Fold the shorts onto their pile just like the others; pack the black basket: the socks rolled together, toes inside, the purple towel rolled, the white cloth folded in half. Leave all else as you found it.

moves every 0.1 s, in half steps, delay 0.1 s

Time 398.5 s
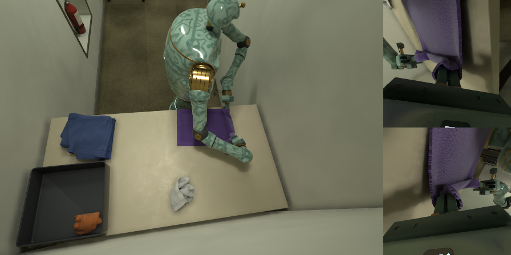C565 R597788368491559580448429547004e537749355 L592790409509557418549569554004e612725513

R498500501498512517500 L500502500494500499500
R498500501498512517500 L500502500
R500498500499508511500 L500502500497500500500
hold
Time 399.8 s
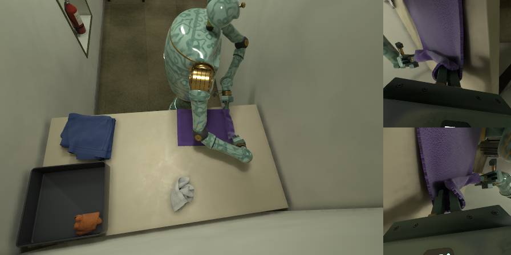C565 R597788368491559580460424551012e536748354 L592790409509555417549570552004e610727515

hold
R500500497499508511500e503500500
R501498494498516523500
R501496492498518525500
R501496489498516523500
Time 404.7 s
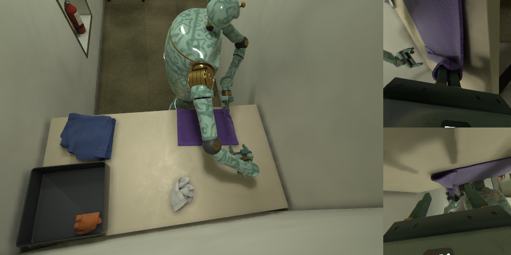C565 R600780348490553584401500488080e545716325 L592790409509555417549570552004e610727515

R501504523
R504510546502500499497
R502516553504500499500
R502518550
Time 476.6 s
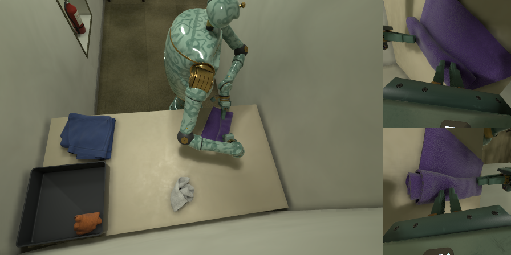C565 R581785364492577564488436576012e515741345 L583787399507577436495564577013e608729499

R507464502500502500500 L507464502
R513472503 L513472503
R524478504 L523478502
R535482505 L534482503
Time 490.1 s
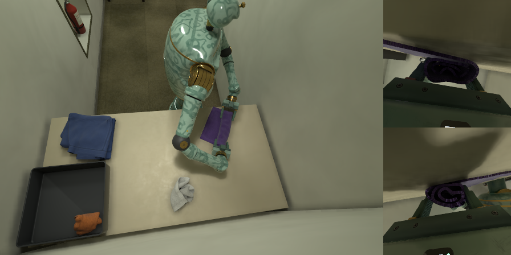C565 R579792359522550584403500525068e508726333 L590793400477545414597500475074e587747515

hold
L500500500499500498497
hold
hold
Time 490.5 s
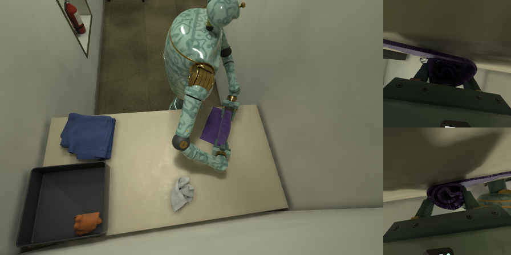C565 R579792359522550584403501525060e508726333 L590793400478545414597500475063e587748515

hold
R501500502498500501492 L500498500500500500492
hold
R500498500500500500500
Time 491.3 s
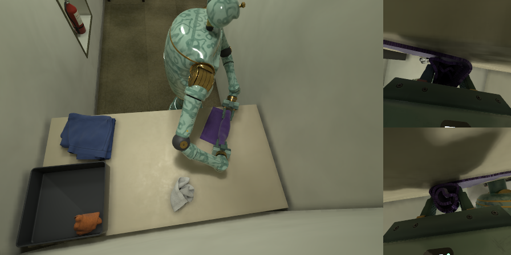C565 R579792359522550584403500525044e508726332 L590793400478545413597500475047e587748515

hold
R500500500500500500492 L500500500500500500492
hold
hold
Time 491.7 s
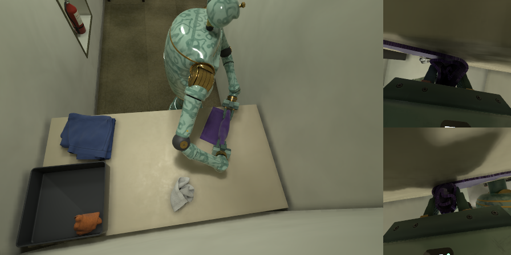C565 R580792359522550584403500525034e508726333 L591793400478545413597500475038e587748515

hold
R500498500500500500492 L501500502500500500492
hold
R500500500 L501500502500500500495
hold
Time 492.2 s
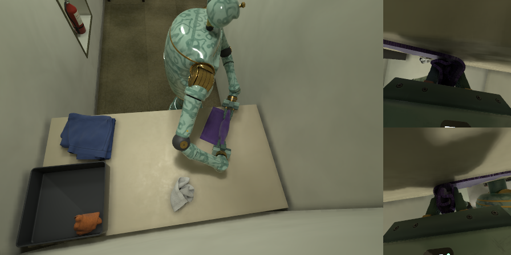C565 R580792359522550584403501525028e508726332 L591793400477545413597500475032e587748515

R500500500500500500492 L500502500500500500492
L500502500
R500500500500500500493 L501504502503500500492
hold
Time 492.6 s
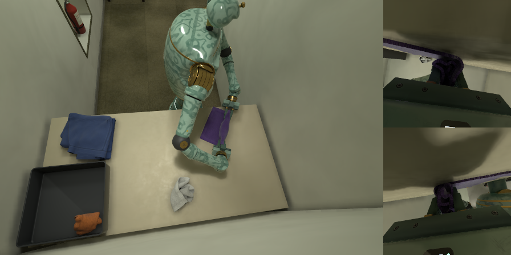C565 R580792359522550584403501525023e508726333 L591792400477544413597500475026e587748515

L500504503502500499492
R500500500
R500500500500500500492
R502500499
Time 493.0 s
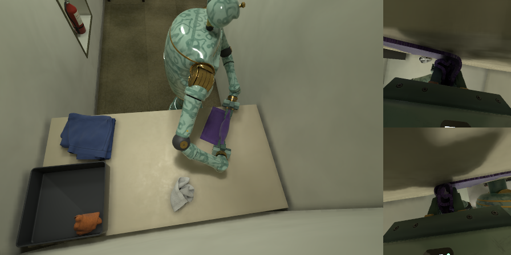C565 R580792359522550584403501525022e509726333 L591792400478544413597500475021e587747515

L500506503501500502492
hold
R500500500 L500506503502500499500
hold
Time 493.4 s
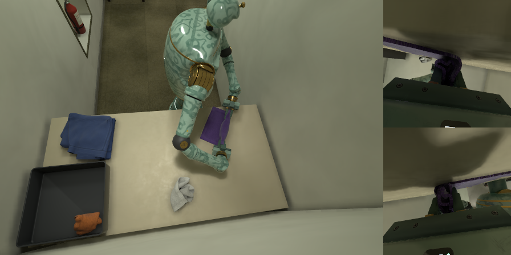C565 R580792359522550584403501525021e509726333 L591792400478544413597500475020e587747515

hold
hold
R498488501500494490500 L495492504497506490500
R496476501499486477500 L494480505493512479500
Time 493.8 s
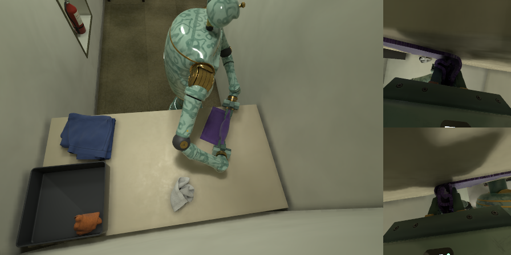C565 R580791359522549584403502525021e509726333 L591792400478544413597499475020e587747515

R493470501501484470500 L493474504490514475500
R493472501503484469500 L493472501487514475500
R494474502502484467492 L493472501486512473492
R494474502502484467492e490508510 L494474502486512473500
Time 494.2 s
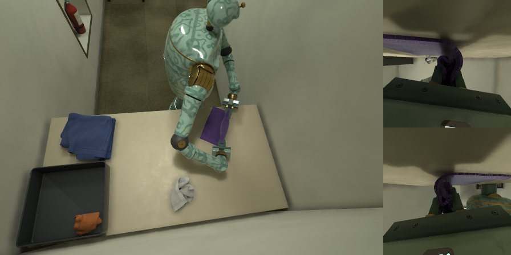C565 R579786359523544587404523514019e506726333 L590787400477541412592479466019e588747517

R494476499500484466500e492510512 L494476502487512475500
R494478499499486467500 L493480501487512475500
R494478499499486467500 L493480501486512473500
R493480501500486466500 L493480504487512472500
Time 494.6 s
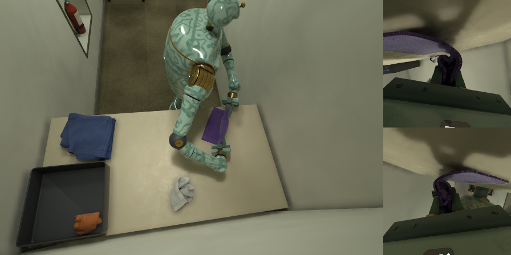C565 R578781359524539589411546503018e504727335 L588782400477537410583459462019e587747519

R493480501500486466500 L493482504488512473500
R494480499499486467492 L494482502488512473500
R494482499496488467500 L494484502488510473500
R493484498496488467500 L494486502489510471500
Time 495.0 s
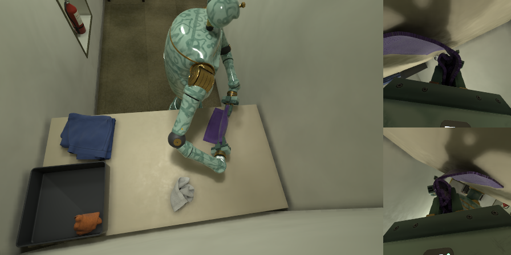C565 R576777359524534591425566495018e503729337 L587778400476534409569440460018e586747520

R492486499496488467500 L494488502490510472500
R493490498495488465500e497514515 L494492502490510472500
R493494498493488467500e498516517 L494496505491510471500
R494498499492488468500 L494498505491510471500
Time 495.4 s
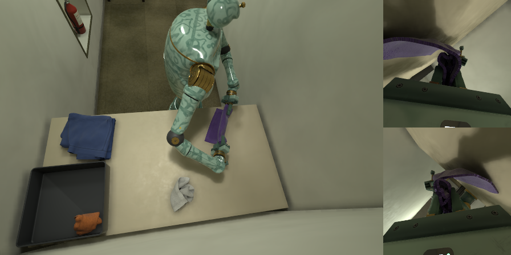C565 R575774359525531592445582487017e501731340 L585776400476531408552424461018e585748521

R494498499492488468500 L494498502493510472500
R493498498492488468500 L496500501494510471492
R495498497492486468500 L497500503494512471500
R497500497490486466500 L500500503493512469500
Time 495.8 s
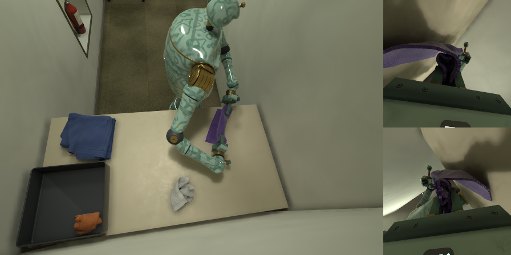C565 R574774360525531592467592478017e500733343 L584776400476531408532413462018e585748521

R500500497490488466500 L500500503493510469500
R499500496492488468500 L500500503491510471500
R497500497492488468500e506516513 L500500503493510472500
R499500496490488466500 L503500503494510471500
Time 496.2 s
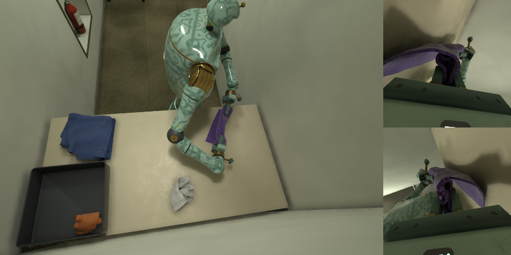C565 R574774359524531592492595471017e501736345 L584776400476531408510407466017e585748521

R499498496489488468500 L503500503493510469500
R499498496489488468500 L501500504493510469500
R499500496490486466500 L500500503494510471500
R498500494492486468500 L500500503494510471500
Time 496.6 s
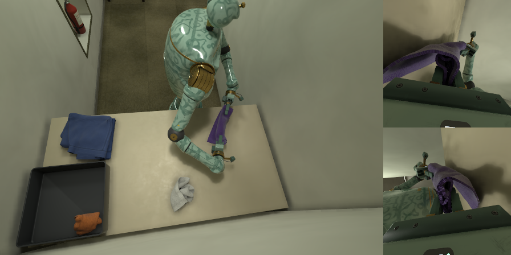C565 R574774359525531592517592464017e502739348 L584776400477531408488405471017e585748521

R498498494490488469500e509510511 L503500503493512469500
R499498496489488468500 L501500504493512469500
R499500496490488466500 L501502504494510471500
R498500494490488466500 L501502504494510471500
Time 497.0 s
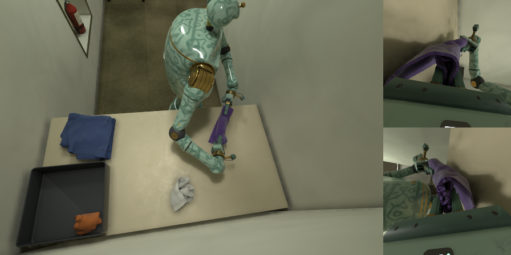C565 R574774359524531592541582461017e503741351 L584775399476531408466409478017e585748520

R498500494490488469500e502498496 L501502504493510472500
R498498494489488468500 L501500504494512471500
R498498494489488468500e502498493 L501500504494512471500
R499498493489488468500e502496490 L501500504493510469500
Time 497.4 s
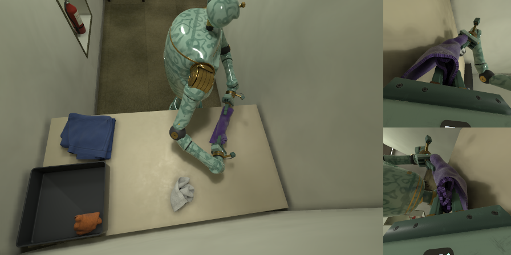C565 R574774359525531592565565461017e504742352 L584775399476531408444418487017e586748520

R499500493490486466500e501492489 L501502504493510469500
R498500494492488468500 L501502504494510471492
R498498494490488469500e502498496 L501502504494510471500
R499498496489488468500e499496493 L502500506493510469500
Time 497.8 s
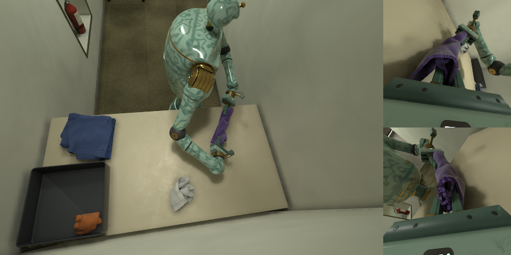C565 R574774359524530592581545464017e504742352 L584776398476531408428431496016e585748520

R498498494489488468500 L501500507494512471500
R498500494489488468500 L501502504496512470500
R499500493489488468500e502498496 L501502504495510468500
R499500493489488468500e498492488 L502502506493510469500
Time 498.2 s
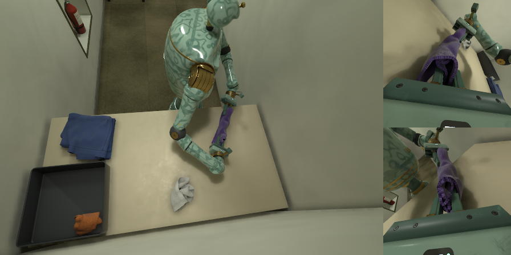C565 R573774359524531592591525468017e504743352 L584775398476531408416446504016e586748520

R498498494489488468500e497492490 L501502504494510471500
R498498494490488469500e499494493 L501502504494510471500
R499498493492488468500 L501502504495510468500
R501500494490490466500e500500497 L501502504496510470500
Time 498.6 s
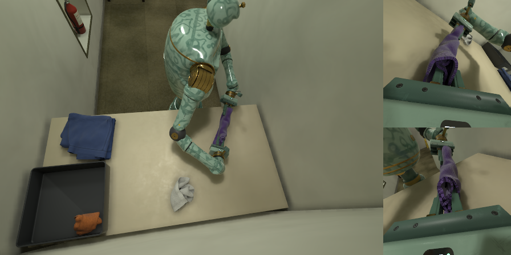C565 R573774358523531592597501475017e504741351 L584776398476531408407465512016e586748519

R499500496489490468500 L501500504494510471500
R498498494489490468500 L502500506494510471500
R499498493489488468500e502496496 L502502506493510469500
R499500496489488468500e500492490 L501502504493510469500
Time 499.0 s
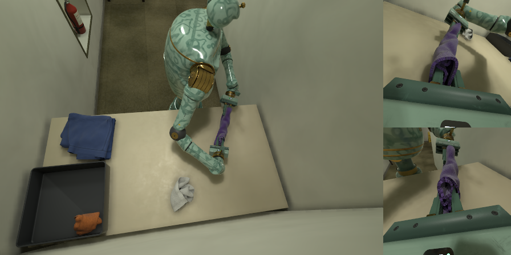C565 R573774358524530592595476483017e504742352 L584775398476531408403486520016e586748519

R498500494489488468500e498492491 L501502504496510470500
R498498494490490469492e499496493 L501502504496510473500
R501498494495494481500 L503500503498506481500
hold
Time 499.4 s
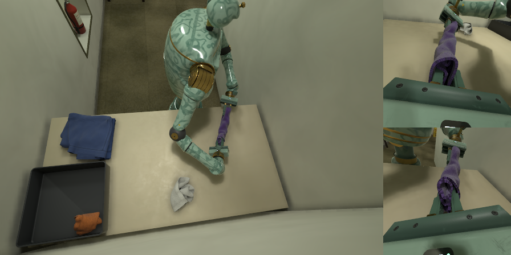C565 R573774358524531592588454493016e504741350 L583776398476531408404507527016e586748519

hold
L502502506
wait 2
R504502492492498491500 L507504505500504487500
R507504489489494483500 L512506505499508477500
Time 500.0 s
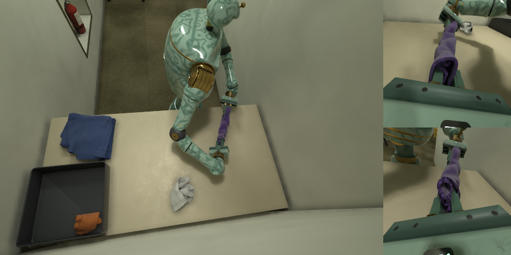C565 R573774357524531592588453493016e504741350 L584776398476531408404509528016e587748519

R510506490488492482500e509500495 L514508504501510476500
R510508490486494483500e506496492 L514510501502508475500
R510508490486494483500e507500496 L514510501502508475500
R509508492488492482500 L513510503501510476500
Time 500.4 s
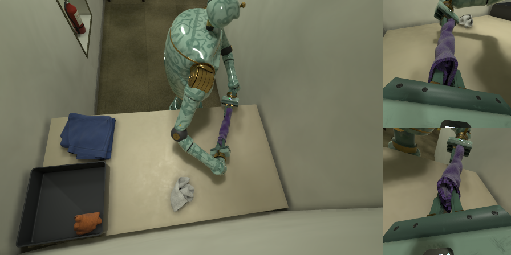C565 R576776356524536590580440503016e507742350 L586777397476535409410527534016e589746517

R509508492488492482500 L513512503501510476500
R509506492487494485500 L514512501502508475500
R509508492487492485500 L513510500502508475500
R511508494487492485500 L513510500500510474500
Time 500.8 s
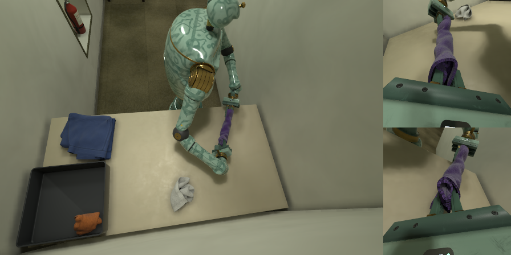C565 R578778356523540589571431512016e509744352 L588779396477539411419542540016e591745516

R511508494487492485500e507500496 L513510500501510476500
R511508494489492483500e506498495 L513510500501510476500
R511508494489490483500 L513510500501510476500
R511508494489490483500 L513510500501510476500
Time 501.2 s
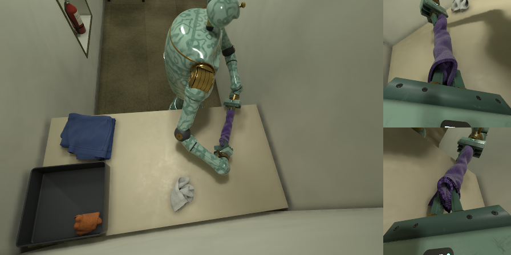C565 R580780355523543587563425520016e511744352 L591781395477542412429554545016e592744514

R511508494486492483500 L511510501502512475500
R511508494487492485500 L511510501502512475500
R509508495487490485500e507500496 L513510500501510476500
R511508494487490485500e509498495 L513510500501510476500
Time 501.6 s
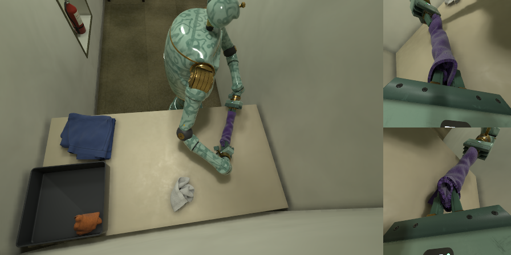C565 R582782354523547585552420530016e514746353 L593783395477546414443565550016e594743512

R511506494487490485500 L511510501501512476500
R511508494487490485500 L513510503502512477500
R511508494489490483500 L514510501502512477500
R511508494490490485500 L513510500501512476500
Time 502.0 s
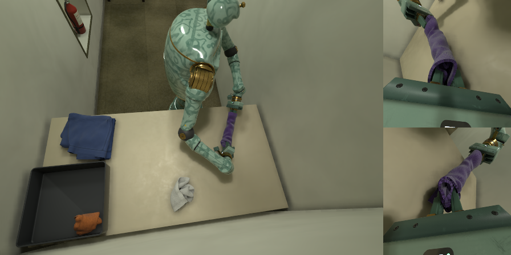C565 R585784354522551583540418540016e516746353 L595785394478549416458573554016e596742510

R509508495490488485500 L511510501499514477500
R509508495490488485500e508500494 L511508501498514478500
R511506494492488484500e509498492 L513508500498512478500
R511508494494490484500 L513510500497512477500
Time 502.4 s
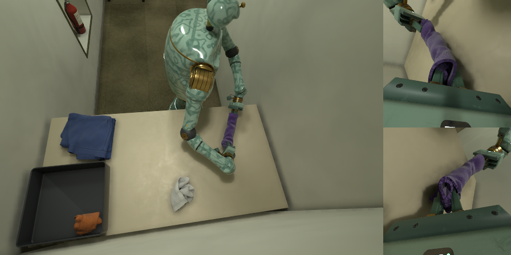C565 R587786353521553582525416548016e520747354 L598787393478552417477580556016e597741508

R511508494494490484500 L513508500495512478500
R509506495494490484500 L511508501495512481500
R506504498495494488500 L507506502497508487500
R503500497496496495500
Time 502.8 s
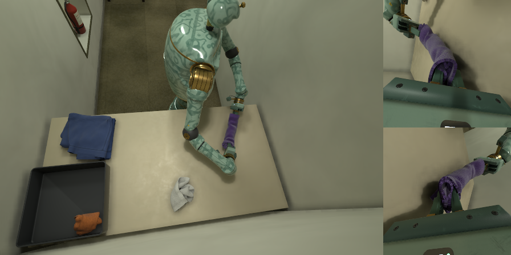C565 R589787353522553582513415551016e523748355 L600788393478551417492584554016e597741507

R500498497
hold
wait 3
R499500498500500500510 L502498499502500499510
R500500500500500500509 L503498497502500499509
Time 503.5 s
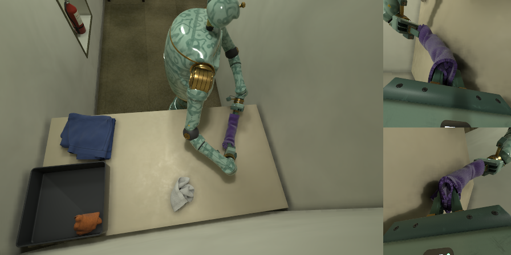C565 R589787353521553582513415552016e523748355 L600788393478551417493584554016e597741507

L502498499
hold
hold
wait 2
R501498492 L505498509
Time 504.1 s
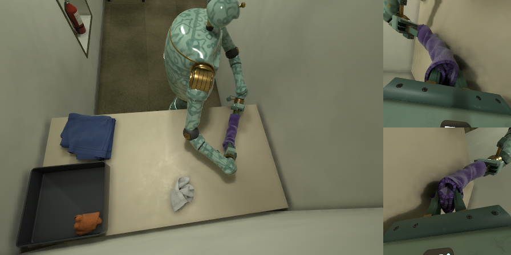C565 R589787353521553582513415552025e523748355 L600788393478552417493584554025e597741506

R500496482 L507496518
R499494477 L511496522
R498494478 L512496524
R498494478 L509494524
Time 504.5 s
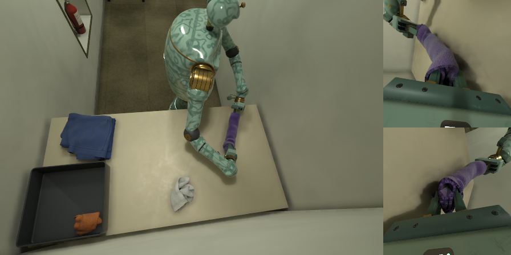C565 R590787350521553582513415551025e524747352 L601788395479552417493584554025e598740509

R499494477 L509494524
R498494476 L511496522
R498494478 L511496522
R498496478 L509496524
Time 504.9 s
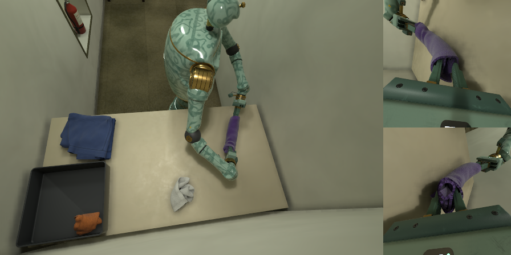C565 R589786344521553582513415551025e526744348 L604787401479552417493584554025e599739515

R498496478 L508496522
R498494478 L508496522
R498492478 L508494522
R496492480 L508494522
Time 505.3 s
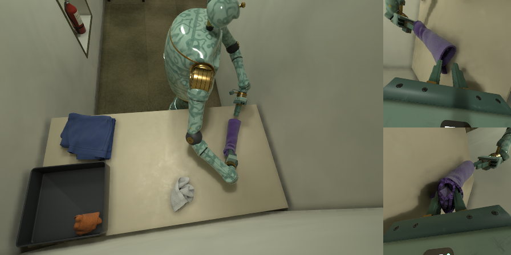C565 R589785340521553582513415552025e527743345 L606786405479552417493584554025e599739518

R496492483 L507492521
R496490483 L507492521
R497488484 L505488519
R497486484 L505488519
